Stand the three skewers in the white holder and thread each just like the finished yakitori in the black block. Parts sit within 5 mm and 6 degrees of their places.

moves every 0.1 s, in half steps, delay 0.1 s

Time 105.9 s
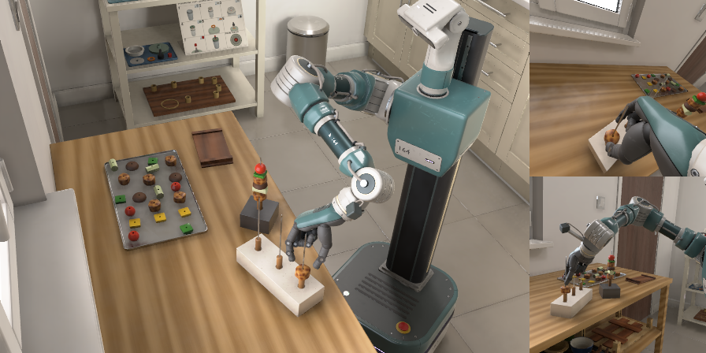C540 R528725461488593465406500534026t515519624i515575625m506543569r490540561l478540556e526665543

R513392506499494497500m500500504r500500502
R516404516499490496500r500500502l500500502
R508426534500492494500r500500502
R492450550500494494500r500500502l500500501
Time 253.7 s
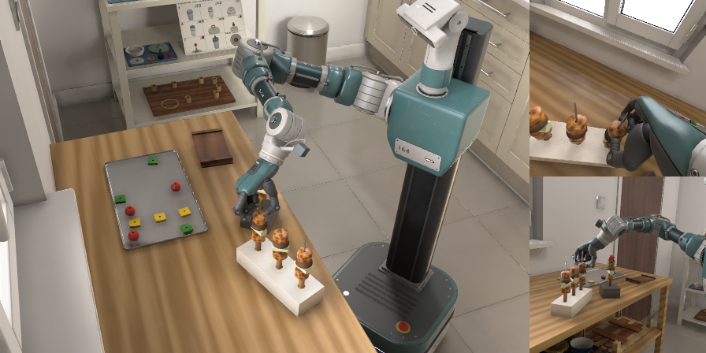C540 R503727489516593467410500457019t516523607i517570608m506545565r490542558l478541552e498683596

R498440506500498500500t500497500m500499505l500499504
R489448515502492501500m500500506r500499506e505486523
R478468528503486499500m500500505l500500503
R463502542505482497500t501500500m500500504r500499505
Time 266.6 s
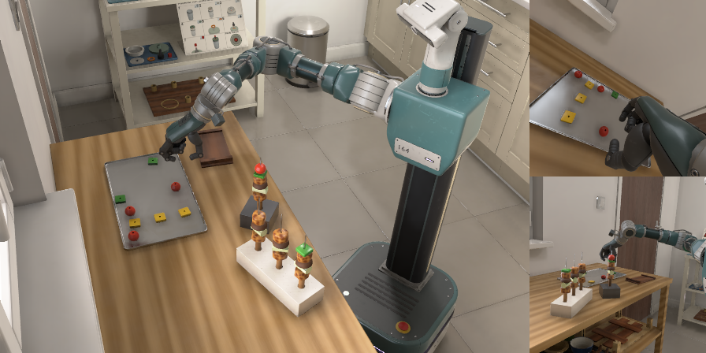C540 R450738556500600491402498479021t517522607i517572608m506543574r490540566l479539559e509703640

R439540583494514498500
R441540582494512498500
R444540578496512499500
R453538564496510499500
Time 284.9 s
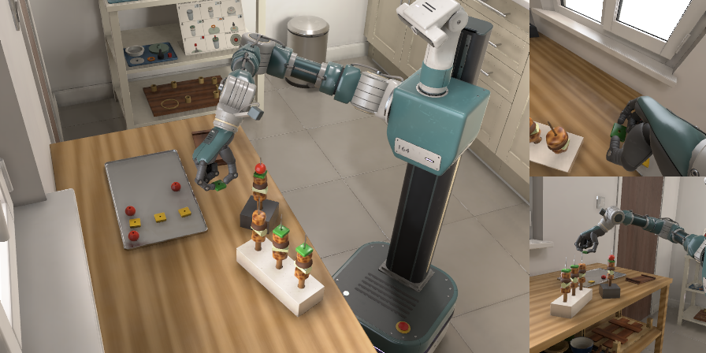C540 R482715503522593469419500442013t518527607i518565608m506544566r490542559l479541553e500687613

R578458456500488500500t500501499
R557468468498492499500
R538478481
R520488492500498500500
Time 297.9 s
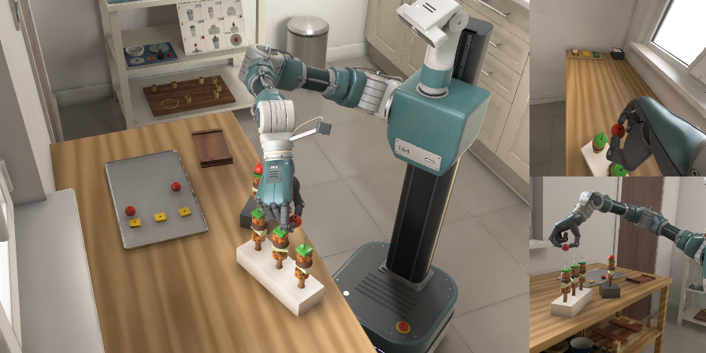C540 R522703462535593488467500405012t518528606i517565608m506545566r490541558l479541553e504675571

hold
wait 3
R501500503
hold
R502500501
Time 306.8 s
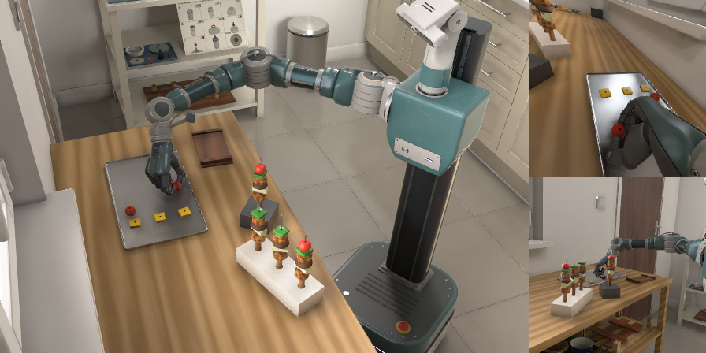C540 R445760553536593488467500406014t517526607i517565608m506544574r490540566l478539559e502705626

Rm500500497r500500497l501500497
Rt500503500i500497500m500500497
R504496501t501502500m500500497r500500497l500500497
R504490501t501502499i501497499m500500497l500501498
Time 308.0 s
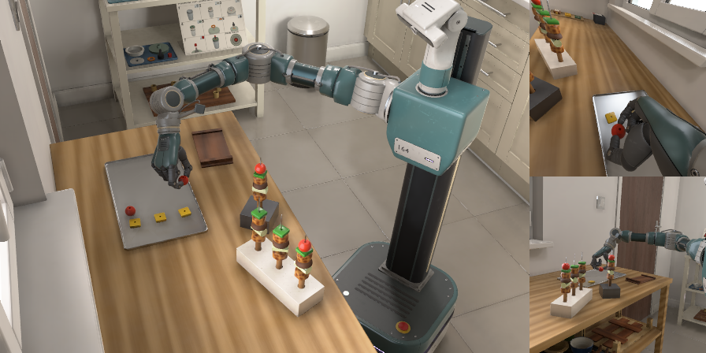C540 R454745541534594489468501405012t518528607i517565608m506544567r490541559l478540554e502702626

R560444423501498504500i501495498
R560442421501498504500
R560442423501500503500
R560442423503500503500l500500499
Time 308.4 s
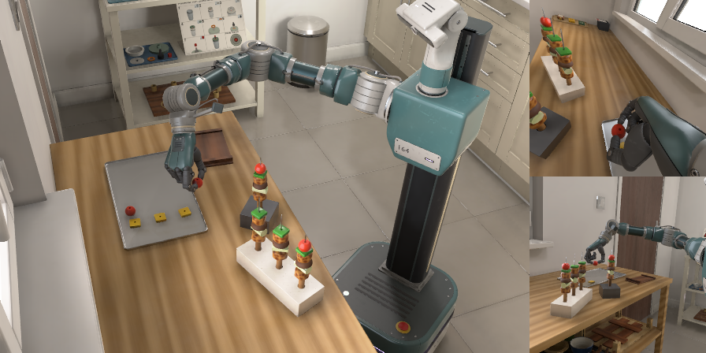C540 R466733525532594490469501405012t517528607i518565608m506544566r490542559l478540554e501698622

R558444422503498505500e491466453
R558444420501498504500m500500499e492460447
R560442421501498504500
R560442423
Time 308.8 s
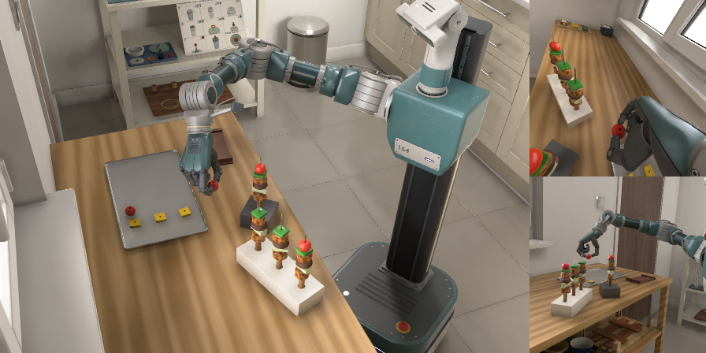C540 R478721509529595492470502405012t517528607i518565608m506544566r490542559l478540553e499691612

R560442423501500504500
R560444423501500504500
R561446424e508456433
R566456427498500499500
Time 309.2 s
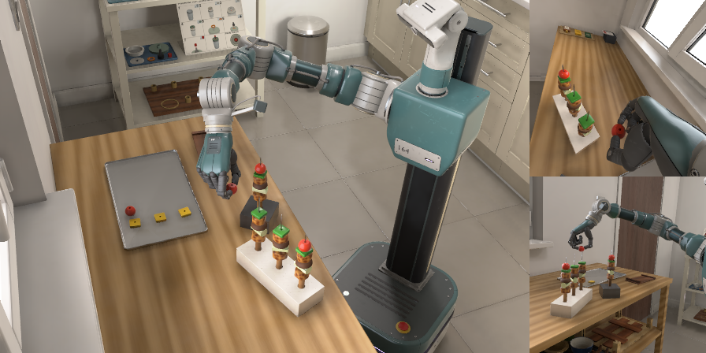C540 R490710493527596494471502404012t517528607i518565608m506544565r490542559l478540553e498683599

R572466431496502494500
R572482442494506492500
R566492453493506489500
R553498469493506489500
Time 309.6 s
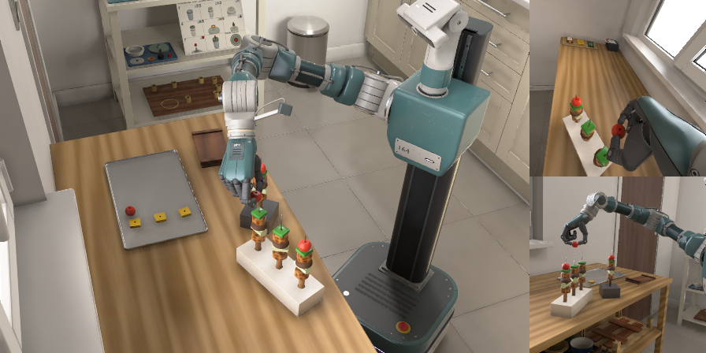C540 R504704480531595491469501405012t517528607i518565608m506544565r490542559l478540553e500677588

R536500480494504492500e503496492
R518500491
hold
hold
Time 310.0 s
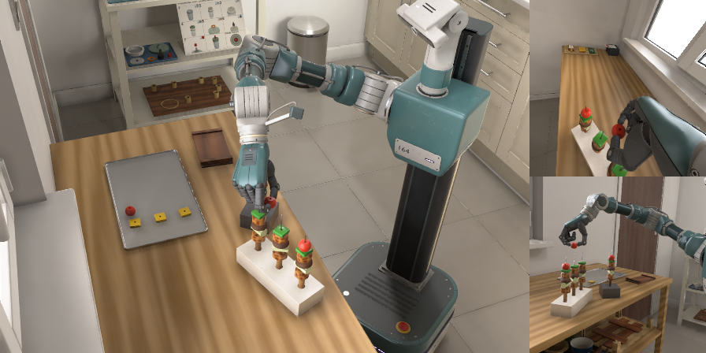C540 R510704476535593487467500406012t517528607i518565608m506544565r490542559l478540553e501676585

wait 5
R504500501
hold
hold
hold
R509500499
R518498496
R528498492
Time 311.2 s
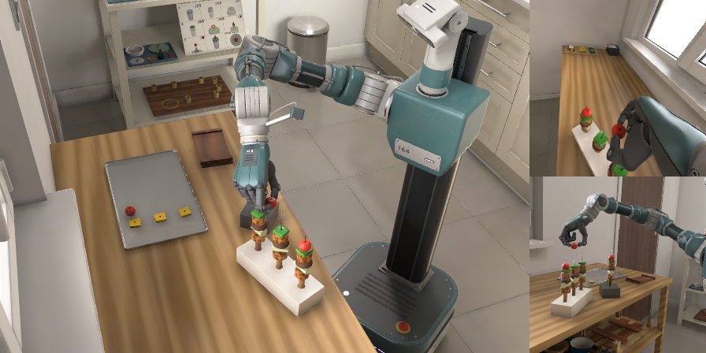C540 R511704476535593487467500406012t517528607i518565608m506544565r490542559l478540553e501676586

R533498490
R530504493
R520510496
R508516501
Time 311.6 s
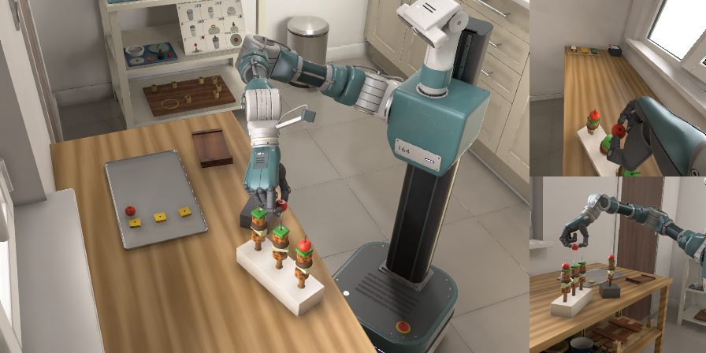C540 R516705474535593488467500406012t517528607i518565608m506544565r490542559l478540553e502675584

R504520501
R502528501
R504538501
R504546501
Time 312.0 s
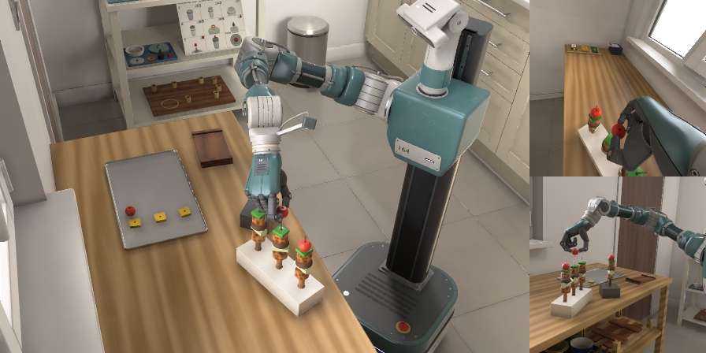C540 R516710474535593488467500406012t517528607i518565608m506544565r490542559l478540553e501676584

R504546501e495514503
R504534499
R504516499
R502504501
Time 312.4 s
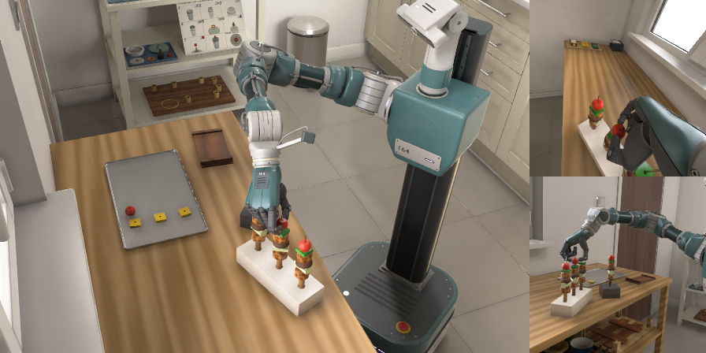C540 R516718474536593488467500406012t517528607i518565608m506544565r490542559l478540553e500679585

hold
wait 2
R504500499t500501499i500498499
R504502499t499500500i500499500
Rt500499500i500501500
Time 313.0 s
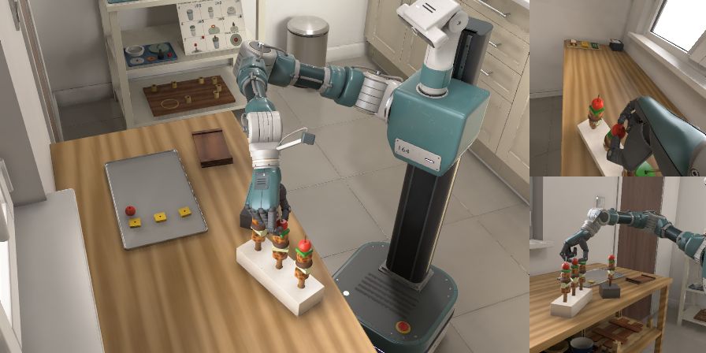C540 R516719474535593488467500406012t517528607i517565608m506544565r490542559l478540553e500680585

R502498501t500498500i500502500
R502486501t500497500i500503500
R497472501t500497500i500503500
R485456506501504503500t499496500i499506500m500500503r500500502l500500502
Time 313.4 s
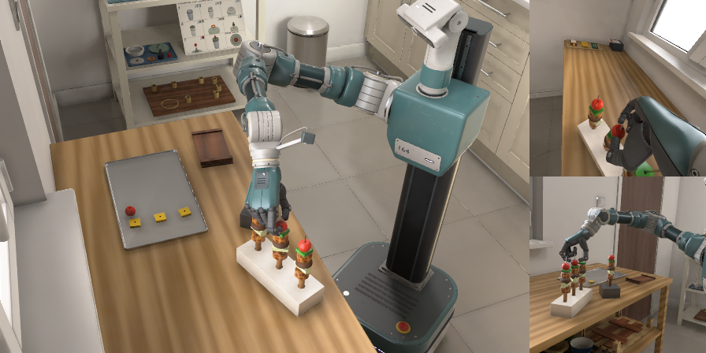C540 R516717474536593488467500406016t517525607i517567609m506544565r490542559l478540553e500679585

R471446511504510506500i499504499m500500506r500500503l501499504
R447444518509518509500m500500506r500500504e511468504
R429450525513522511500m500500505l501499504e511468504
R418470532512522508500r500500502l500500502e506482513
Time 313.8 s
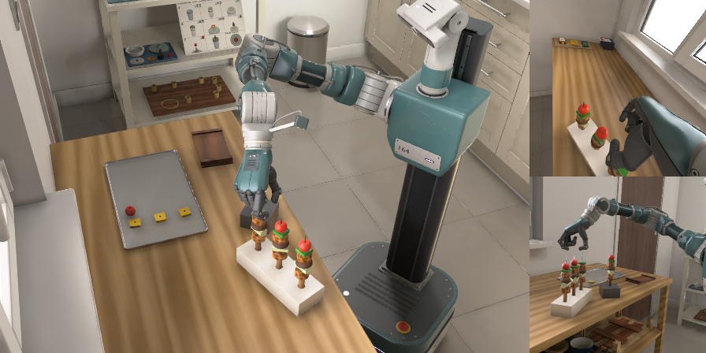C540 R508707477530595489459503409021t516522607i517572608m506544571r490541563l479539557e501675586

R415492539508520507500m500500502r500500502l500500502e499498521
R413518547505518504500e492516531
R415532552501514503500r500499501e488528542
R418546555498512499500r500499501e486538548
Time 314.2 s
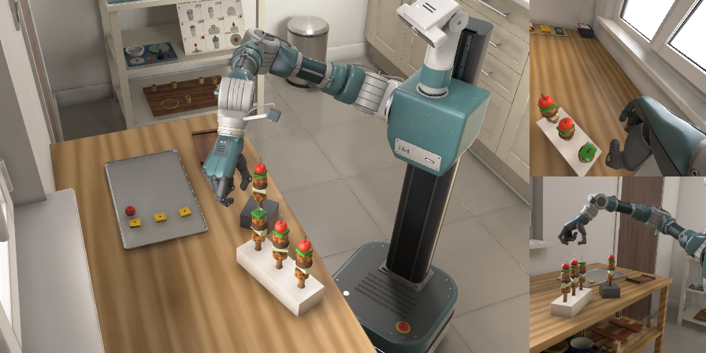C540 R489707485526596490446506416021t516522607i517572608m506544574r490541565l479539559e501674590

R420550556496510499500e487540546
R420552556496510499500e490540543
R420550556496510499500r500500501e493536540
R420550556496510499500
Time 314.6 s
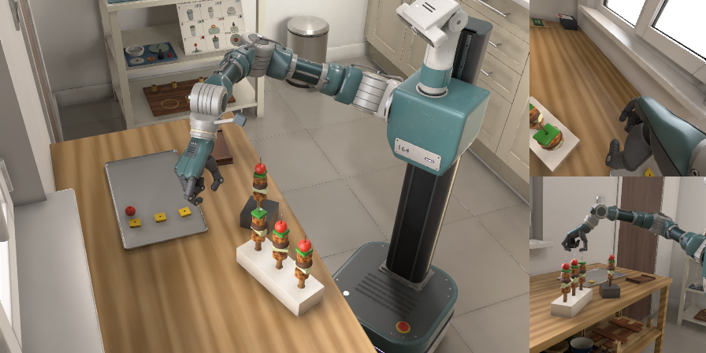C540 R472718496526595485440504420021t516522607i517572608m506544574r490540565l479539559e499681599

R420550556496510499500
R420550556496510499500
R421550554496510499500
R423550554496510499500
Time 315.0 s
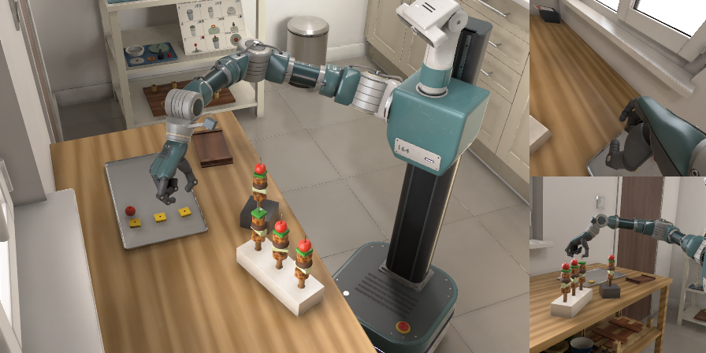C540 R454728508526595481435503424021t516522607i517572608m506544574r490540566l479539559e498689606

R420550556496510499500e496526505
R420550556496510499500e496522499
R421550554496510499500
R425550553496510499500
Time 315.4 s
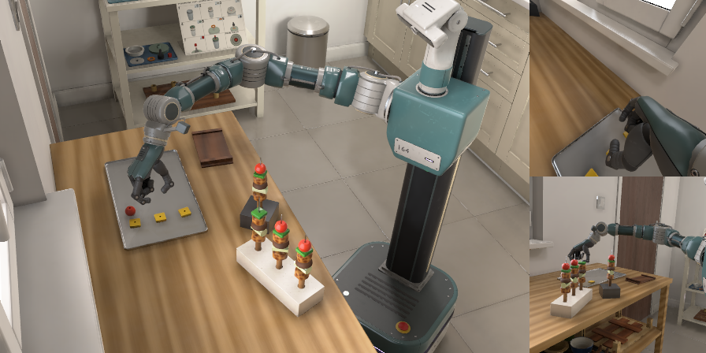C540 R435740520526593475429501430021t516522607i517572608m506544574r490540566l479539559e497696607

R428550550496510499500
R442546540497508501500
R458542530497506501500
R477530518
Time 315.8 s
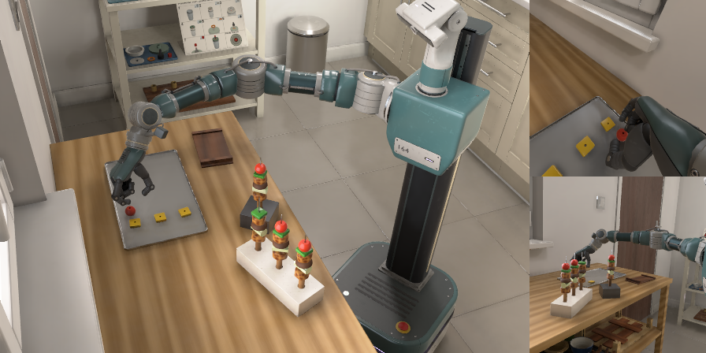C540 R422749528525593472425500434021t516522607i517572608m506544574r490540566l479539559e496701604

R491518509
R501506503
R504500501
hold
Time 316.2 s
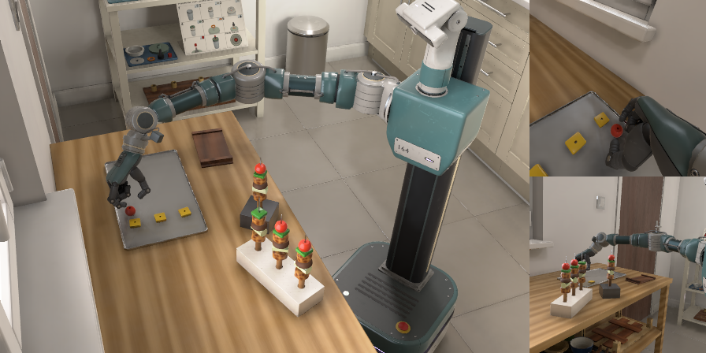C540 R420753530524593472424500435021t516522607i517572608m506544574r490540566l479539559e496704602

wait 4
R504496499
hold
hold
hold
R501500498
R498506493
R495516490
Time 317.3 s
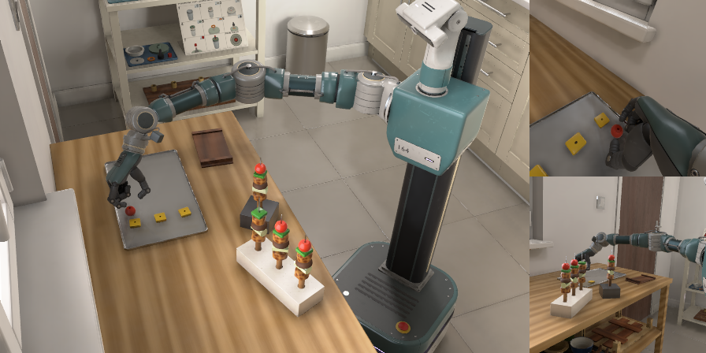C540 R419753529524593472424500435021t516522607i517572608m506544574r490540566l479539559e496704602

R495522490
R498524493
R503522497
R504514499
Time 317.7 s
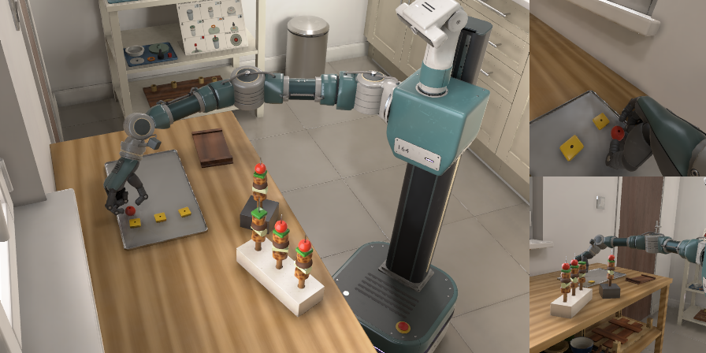C540 R418757527524593472424500435021t516522607i517572608m506544574r490540566l479539559e495706597

R504508501500500500500
hold
hold
hold
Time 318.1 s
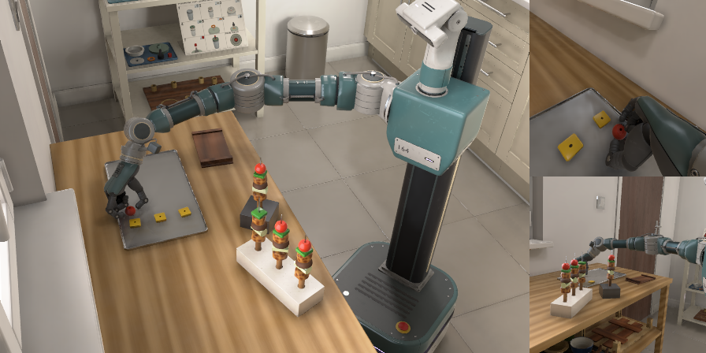C540 R418760527524593472424500435021t516522607i517572608m506544574r490540566l479539559e495707597

R505498504t501505500i501495500
R504498506
Ri501495500
Ri500495500
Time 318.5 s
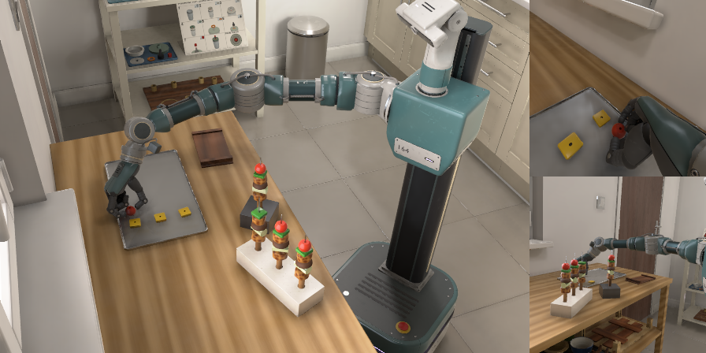C540 R418760528524593472424500435015t517526607i517568608m506544574r490540566l479539559e495707597

Rt500502499i500495500
Rt500499499i500499499
Rt500501498i501498498m500500497r500500497l500500498
hold
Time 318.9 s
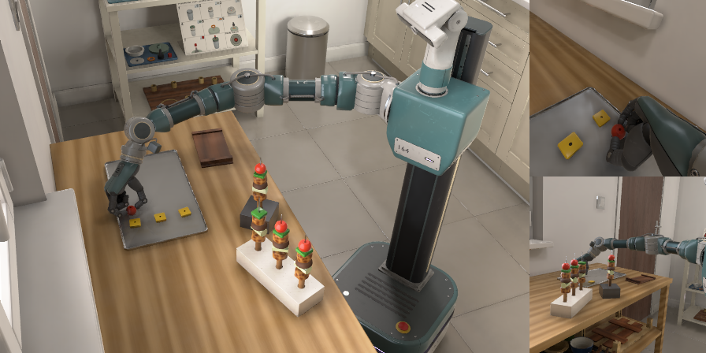C540 R418760528524593472424500435014t517525606i517565608m506544574r490540566l479539559e495707597

Rt500504499i500496499m500500497r500500497l501500497
R504496499m500500497r500500497
R504490501m500500497l501501498
R504482499m500500497r500500497l500500498
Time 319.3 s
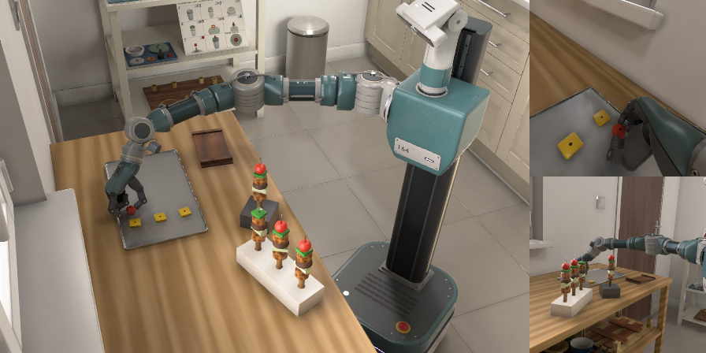C540 R418760528524593472424500435012t517527606i518565607m506544569r490540562l479539556e495707597

R511468497m500500497l500500498
R523456493t500501499r499501498l500501498
R540448486e506462534
R558444477e507460542
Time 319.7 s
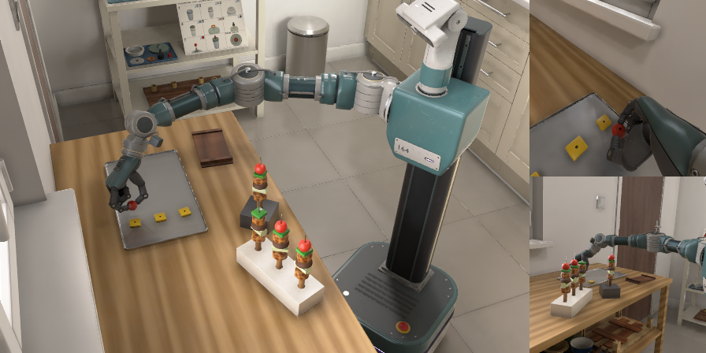C540 R420753527524593472424500435012t517528606i517565608m506544566r490541559l479540554e495705600

R575442470m500500499r500501499
R584442465500502500500
R589446462
R590444463499500502500
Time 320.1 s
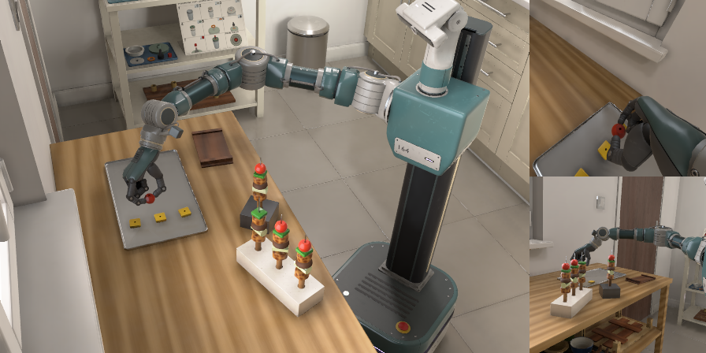C540 R436742520524593472424500435012t517528606i518565608m506544565r490542559l479541553e497697610

R590444463e508476520
R590444463500500500500e507474511
R589446462e505476504
R589446462e504476499
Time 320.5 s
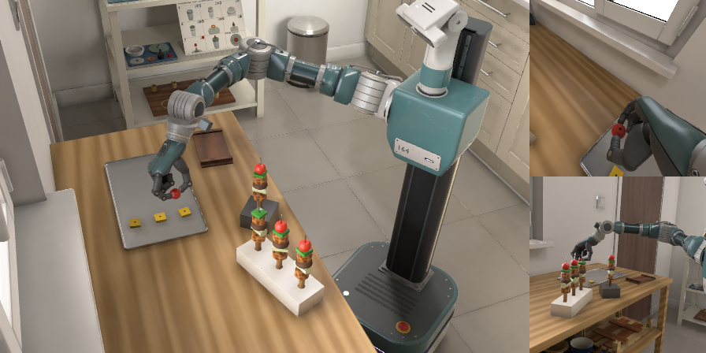C540 R454731513524593472424500435012t517528606i518565608m506544565r490542559l479541553e499692615

R589444462500500500500
R590444463
R591444461
R590446463498500499500
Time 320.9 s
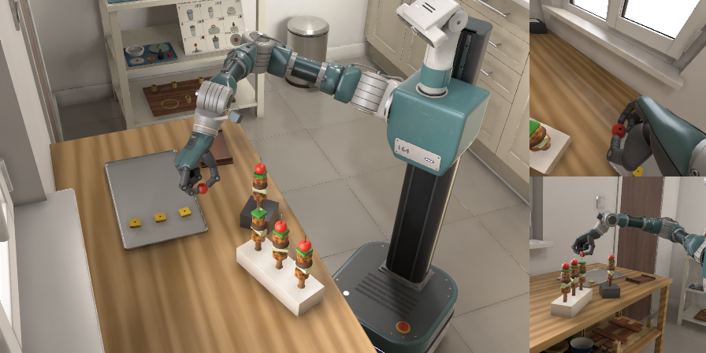C540 R472720505524593472424500435012t517528606i518565608m506544565r490542559l479541553e500687614

R589446460e504464476
R589446462
R581450466500500500500
R571458471
